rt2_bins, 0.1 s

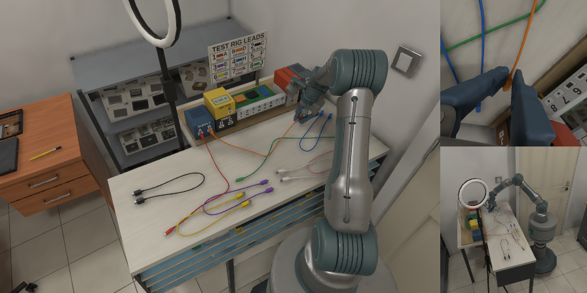R 589 -329 50, 28 3 -96, 88 39 27, 11. Base. Camera -101 351 873, 63 -27 -73, -45 -89 -6

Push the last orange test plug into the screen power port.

0 129 137 133 128 128 137 239 128 128 128
